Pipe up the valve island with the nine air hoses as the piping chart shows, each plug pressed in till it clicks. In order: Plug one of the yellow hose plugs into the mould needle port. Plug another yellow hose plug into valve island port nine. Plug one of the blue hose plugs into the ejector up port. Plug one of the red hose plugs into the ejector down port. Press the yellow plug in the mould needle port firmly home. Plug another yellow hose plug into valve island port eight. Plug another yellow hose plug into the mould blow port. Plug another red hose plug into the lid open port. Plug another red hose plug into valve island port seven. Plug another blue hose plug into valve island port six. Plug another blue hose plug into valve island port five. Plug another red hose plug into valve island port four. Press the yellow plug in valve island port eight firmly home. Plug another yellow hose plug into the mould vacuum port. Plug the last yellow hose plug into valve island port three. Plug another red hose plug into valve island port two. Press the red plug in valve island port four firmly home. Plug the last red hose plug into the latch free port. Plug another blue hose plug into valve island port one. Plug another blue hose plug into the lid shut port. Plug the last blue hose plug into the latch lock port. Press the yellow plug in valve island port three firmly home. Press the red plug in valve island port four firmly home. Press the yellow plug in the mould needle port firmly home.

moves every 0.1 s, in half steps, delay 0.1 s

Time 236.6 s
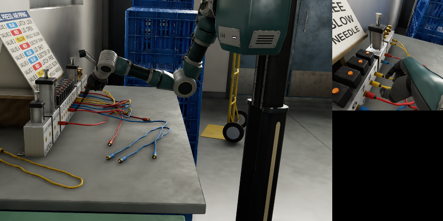C516 R418601649453588504496494600013t515527624i516565625m507544574r491540566l479539560e522582636

R504498498t500502499i500496499
Rt501514496i502486495m500500498r500501498l500500498
Rt500501500i500499500m499500500r499500500l500499500
R500500498t501509498i501492498m500500499r500500499l500500499
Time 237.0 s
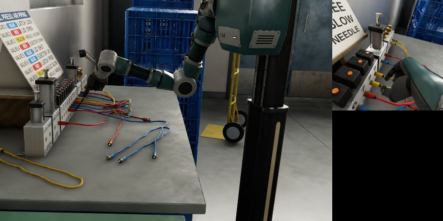C516 R419601649453588504496494600001t516534623i517556623m507544573r490540565l479539559e522582636

R496508500t499495502i498508503m500500501r500500501l500500501
R492518500r500500501
R490526500i499507502
R490530500
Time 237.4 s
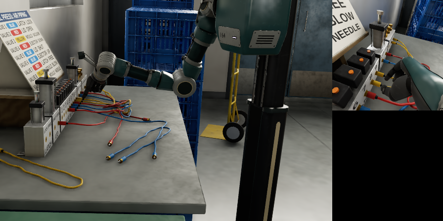C516 R417604649453588504496494600006t515532624i515562625m506544574r490540566l479539559e522582635

R494528500
R500522498
R502510498
hold
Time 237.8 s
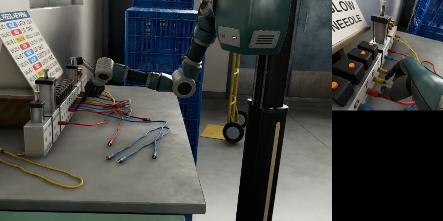C516 R416609649453588504496494600008t515530624i515563626m506544574r490540566l479539559e521582634

R502498500
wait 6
Rt500505500i500494500
hold
Rt500505500i500494500
Rt500504500i501494500
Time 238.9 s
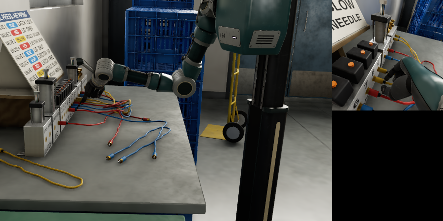C516 R416609649453588504496494600003t515533624i516559626m506544574r490540566l479539559e522582634

Rt500504500i500497500
Rt500504500i500499499
Rt500501500i500496499
Rt502519492i504476490m500500499r500500499l500500499
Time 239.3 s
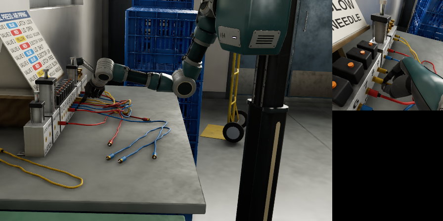C516 R416609649453588504496494600000t515537625i516557626m506544574r490540566l479539559e522582634

Rt505536480i509459477m500500497r500500497l500500497
Rt508548467i512450462l501500497
R498496496m500500497r500500497
R496494496m500500497r500500497l501501498
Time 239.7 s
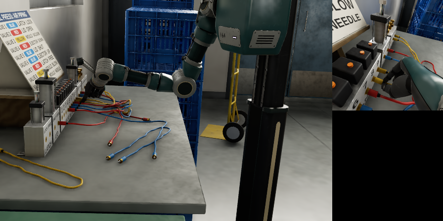C516 R416609649453588504496494600000t515538624i516554626m506544572r490540563l479539557e522582634

R492494494m500500497l501500498
R488492495i512450461m500500497r500500497l500500498
R484492493m500500497r500500497l500500498
R482492495m500500497l500500498
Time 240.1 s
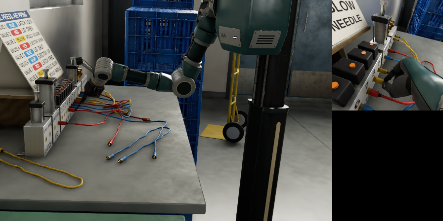C516 R415609649453588504497494600000t515539624i516555626m506544568r490540561l479540555e520582634

R482492495m500500497r500501498l500501498
R482494497t508542471i512450463m500500497r500501498l500501498
R488498497t508538476i511453469m500501498
R498500498t507534480i510457473r499501499l500501499
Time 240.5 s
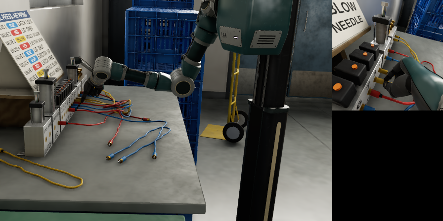C516 R415608649454589504497494600000t513543623i516556626m506544565r490540558l479540552e519581633

R502502498t506529484i508461478r499502500
Rt505525488i507465483m500500501l500500501
R500500498t504520491i506470487m500499502r500501502
Rt503516494i504476490m500499503r500500502l501499502
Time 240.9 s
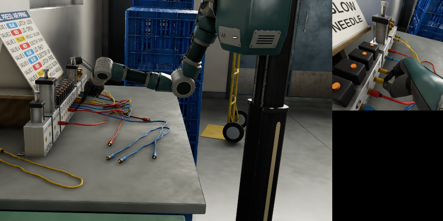C516 R415608649453588504497494600000t513541623i516556626m506545564r490542557l478541552e520582634

R498500496t503512496i503481493m500499503r500499502l501499502
Rt503510497i503485495m500500503r500500502
Rt502506498i501490497m500500503r500500502l500500502
Rt502498500i500501499m500500505r500498503l501498503
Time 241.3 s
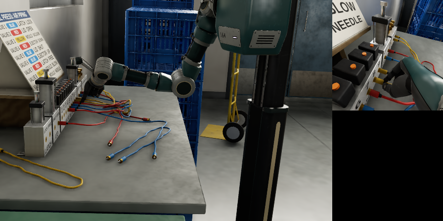C516 R415608649453588504497494600000t513539624i516555626m506544567r490541560l479540554e520582634

Rt502493500i499509499m500500506r500498504l501498503
Rt502492500i499511499r500499505l501498503
Rt501493500i499509497l500500502
Rt500497500i499507497
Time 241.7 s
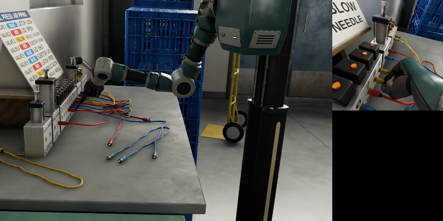C516 R415608649453588504496494600004t515533624i516560626m506544574r490540564l479538557e520582634

Ri500501500l500501501
R506494500i500499501
R512480501t500499500
R522462501e509498514
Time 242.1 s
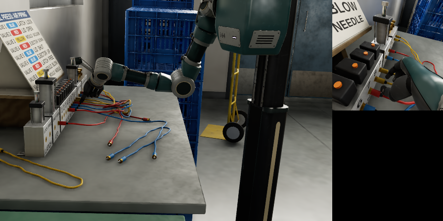C516 R415608648453588504496494600009t515531624i515566624m507544574r490540566l479539559e520582634

R536450502
R548450500
R548460500
R540468500
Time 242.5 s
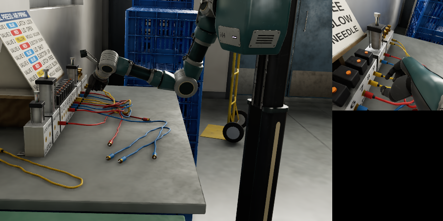C516 R421600649453588504496494600009t515530624i515564625m507544574r490540566l479539559e524582636

R524482501
hold
hold
hold
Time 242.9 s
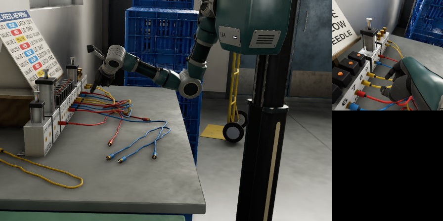C516 R426596649453588504496494600009t515530624i515564625m507544574r490540566l479539559e528583637

hold
R519506481500482494500
R534516462499464488500e541500530
R549524446499450484500e554498541
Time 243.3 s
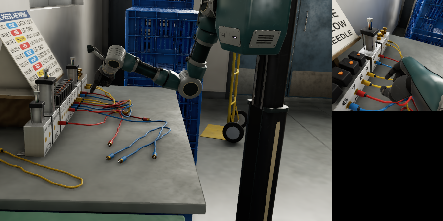C516 R427597648454589502493494600009t515530624i515564625m507544574r490540566l479539559e529583638

R553526442499448482500e552494545
R549526444501450482500
R538520456503460486500
R521512473500476492500
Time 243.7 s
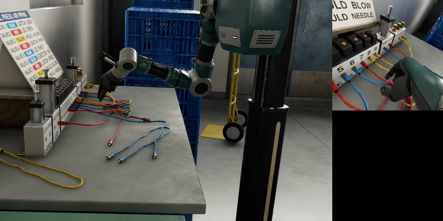C516 R437602637467594488459497591009t515530624i515564625m507544574r490540566l479539559e539582645

R511504488500490496500
hold
hold
hold
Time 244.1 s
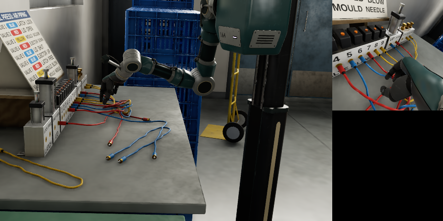C516 R440604633472595486449498586009t515530624i515564625m507544574r490540566l479539559e541582647

B500500502
B500500509
B499500521
B499500533
B498501544
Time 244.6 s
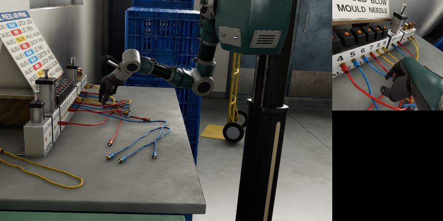C516 R439604630472595485447498585009t515530624i515564625m507544574r490540566l479539559e540582647

B498501554
B497501563
B497501571
B497501577
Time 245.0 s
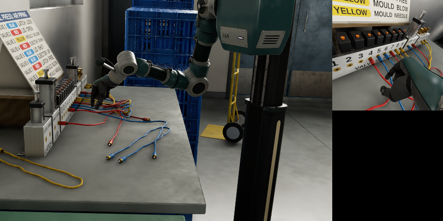C516 R434604610475595481436498577009t515530624i515564625m507544574r490540566l479539559e532582641

B497501581
B497501584
B497501586
B497501587
